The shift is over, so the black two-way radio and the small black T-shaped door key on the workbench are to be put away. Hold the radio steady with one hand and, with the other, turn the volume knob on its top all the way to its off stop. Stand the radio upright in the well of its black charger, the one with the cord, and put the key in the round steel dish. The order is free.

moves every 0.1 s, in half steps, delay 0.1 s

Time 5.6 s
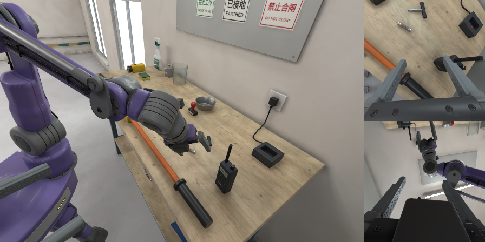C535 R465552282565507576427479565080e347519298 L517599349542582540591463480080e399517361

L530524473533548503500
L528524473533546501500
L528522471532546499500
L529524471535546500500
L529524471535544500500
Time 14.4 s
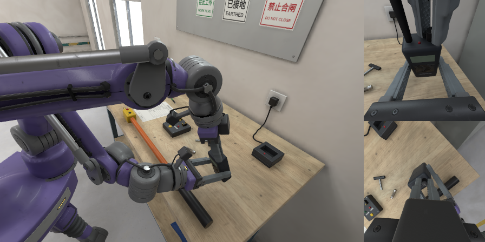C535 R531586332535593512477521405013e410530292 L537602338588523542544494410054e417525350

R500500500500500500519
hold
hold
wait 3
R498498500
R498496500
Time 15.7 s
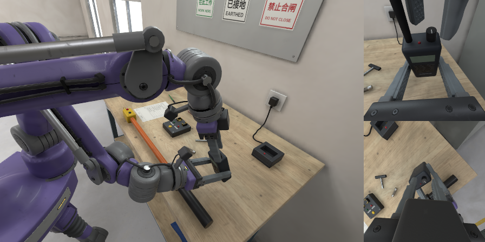C535 R529581331535593512477521405032e409529291 L537602338588523542544494410054e417525350

R459428476501500494500 L505498503
R450432466501500492500 L514498510500500502500
R439444450500502486500 L532498521499498506500
R431458439499502482500 L554498533495496509500
R423474432499502482500 L573496546494496511500
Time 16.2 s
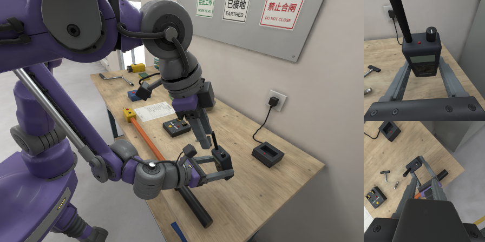C535 R517563323541590512478522405032e393520285 L541602341587525542545495411054e418525351

R423490430499504480500 L584496555494496513500
R423506432499504480500 L589496558494496513500
R426518434499502482500 L591496560494496513500
R435524442499502484500 L591496558494496513500
R450524454500502488500 L591496558494496513500
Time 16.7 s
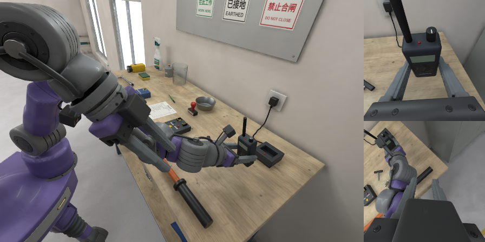C535 R496562304558581510480526405032e358515275 L564602356581538544549496413054e428530354

R469518471499502492500 L591498558494496515500
R485510486 L591498560494494515500
R495504495 L589498558494494513500
R498502498500500500500 L582502553496496511500
L564512540497498509500
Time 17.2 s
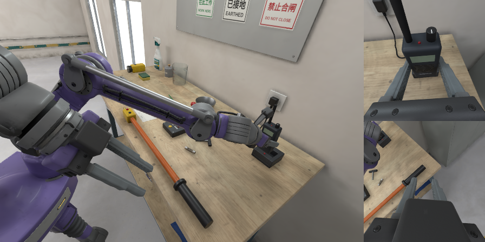C535 R488566297563577509481527406032e345517274 L589601372572552545554498416054e444543357

L545522527497498507500
L525530514
L509530505
L502522500
L500510500
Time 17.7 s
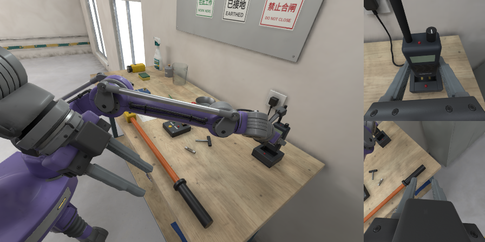C535 R488566297564577509481527406032e345517274 L600608379569557545555499417054e455557359

hold
L498500500
hold
hold
L500500498
L500502498
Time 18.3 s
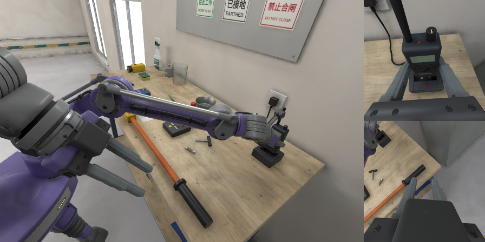C535 R487566297564577509481527406032e345517274 L600609379569557545555499417054e455557360

L498508500
L496516501
R500500500 L498520500
L498522500
L500524500
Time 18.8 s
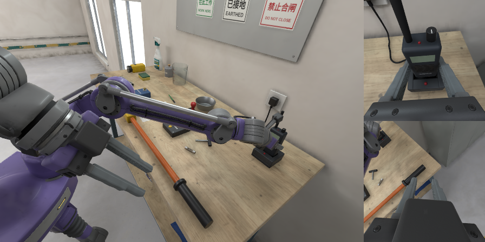C535 R487566297564577509481527406032e345517274 L600614379569557545555499417054e455558359

L500520500
L500514500
L498510500
L498506498
hold
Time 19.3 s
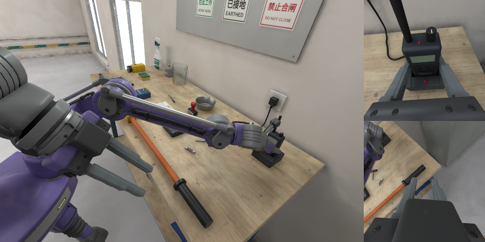C535 R488566297564577509481527406032e345517274 L600618379569557545555499417054e456559359

L500500500
hold
hold
L500500500500500502522
hold
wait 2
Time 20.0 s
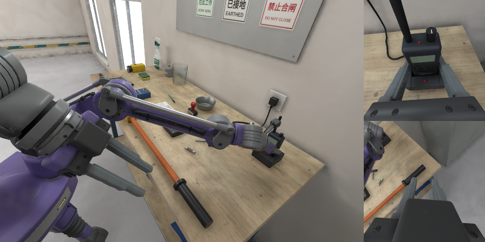C535 R487566297564577509481527406032e345517274 L600619379568558545555500417062e456560359

hold
hold
hold
hold
L500498498
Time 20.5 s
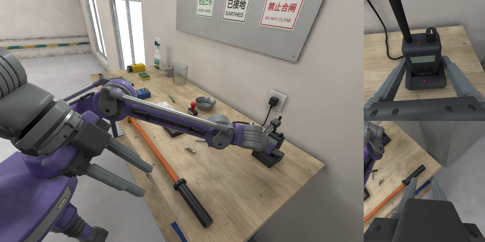C535 R487566297564577509481527406032e345517274 L600618379568558545555500417076e456560359

L497496496
L488490492
L475482486
L464474480496498499500
L454468477491494497500
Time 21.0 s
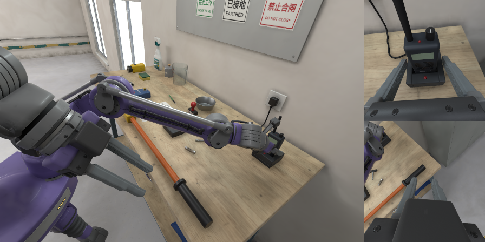C535 R488566297564577509481527406032e345517274 L597616377568557545555500417076e454556359

L447472485483488497500
L445486499472478493500
L447496513464470490500
L451504521458464491500
L451506523456462489460
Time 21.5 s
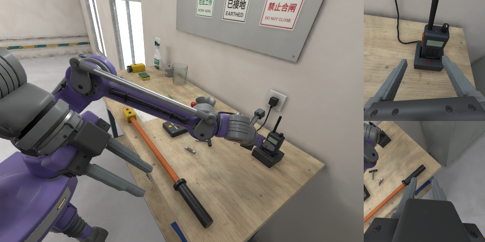C535 R487566297564577509481527406032e345517274 L583611375565563543567480429076e444543359

L451508521456462489460
L449508521456462489460
L449508523456460489500
L451506523458460489470
L453506522458460491500
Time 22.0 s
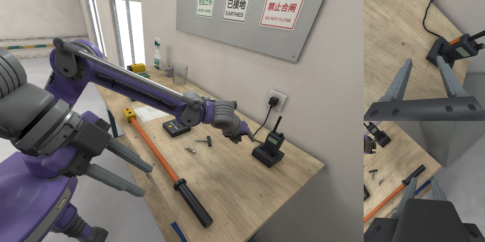C535 R487566297564577509481527406032e345517274 L569613381557573537582450473046e435534363

L453506520458460491500
L451506521458458491500
L451506521458458491500
L451506521458458491500
L451506521460458491500
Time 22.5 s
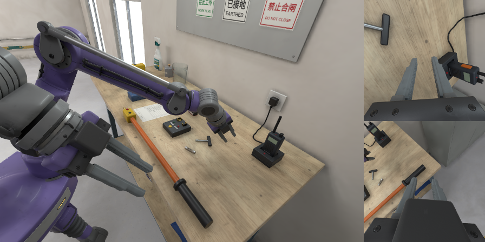C535 R487566297564577509481527406032e345517274 L555614387552581527576442528031e426528366

L453506520460458493500
L453506520458458493500
L453506520458458493500
L453506522461456495500
L453504520461456495500
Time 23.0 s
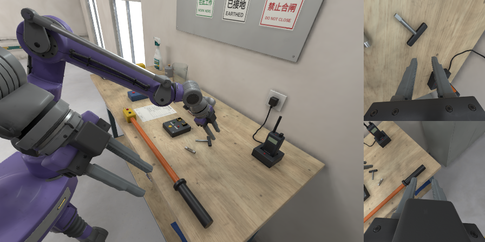C535 R487566297564577509481527406032e345517274 L542616392551585514550458576031e417523369

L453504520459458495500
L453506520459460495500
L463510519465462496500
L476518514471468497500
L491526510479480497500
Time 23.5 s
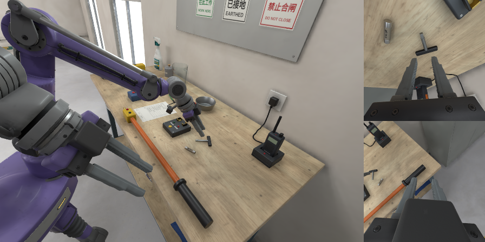C535 R487566297564577509481527406032e345517274 L530618398552585502512490599031e409520370

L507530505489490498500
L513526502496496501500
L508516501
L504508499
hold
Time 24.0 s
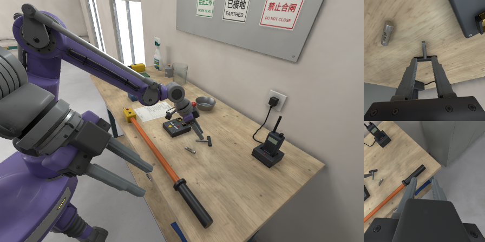C535 R488566297564577509481527406032e345517274 L530624399553585499502500600031e413521372

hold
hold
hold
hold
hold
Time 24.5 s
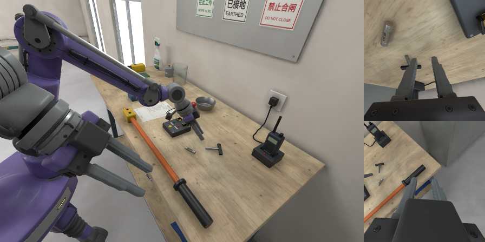C535 R487566297564577509481527406032e345517274 L530625399553585499502500600031e414522372

L503500495500500498500
L508500488499500496500
L520500472500502490500
L533500456500504486500
L538504451500504486500
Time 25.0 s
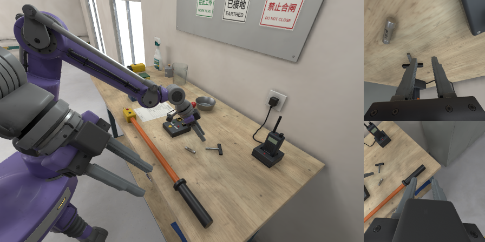C535 R487566297564577509481527406032e345517274 L533625396556583499502500600031e414522372

L539510457500502486500
L534518472500500490500
L526522487
L520520497
L516518497
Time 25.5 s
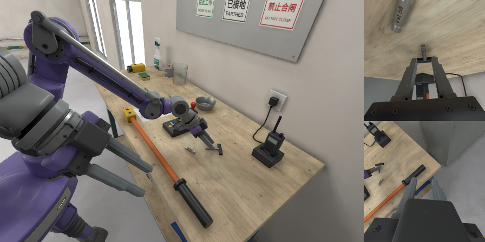C535 R487566297564577509481527406032e345517274 L542628387564577498504500600031e420525371

L510512498
L506506499
hold
hold
L500500502500502500469
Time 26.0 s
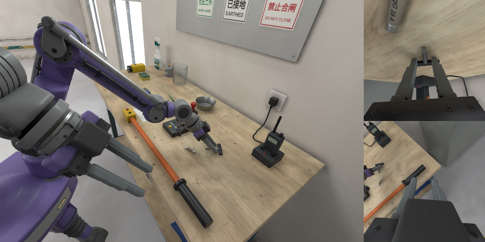C535 R487566297564577509481527406032e345517274 L545631387564577498504500600031e424526371

hold
L500500500
hold
hold
hold
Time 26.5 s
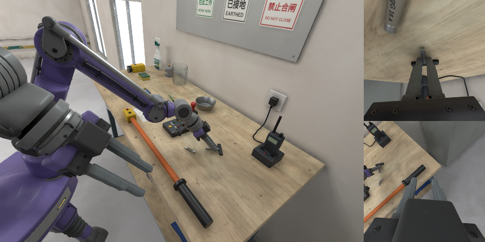C535 R487566297564577509481527406032e345517274 L545631387564577497505500600009e424527371

hold
L500494500
L500486500
L498468500
L498450500
L500442500
L500446500
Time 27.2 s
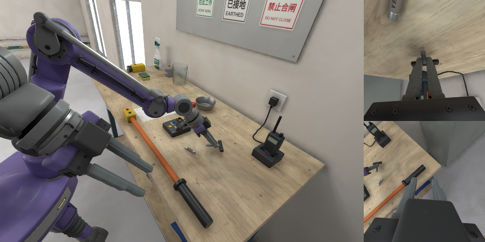C535 R488566297564577509481527406032e345517274 L545624387564577497505500600009e420524371

L500462500
L500480500
hold
hold
hold
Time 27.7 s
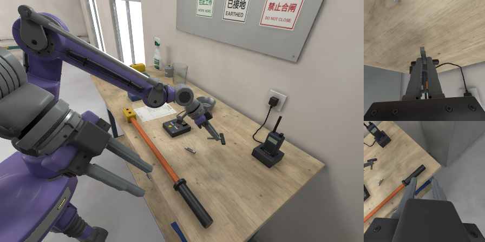C535 R487566297564577509481527406032e345517274 L544616387564577497505500600009e415522370

L501496506
L501490516500498498500
L500480538
L501468563500498500500
L500460583500496500500
L498458598500496500500
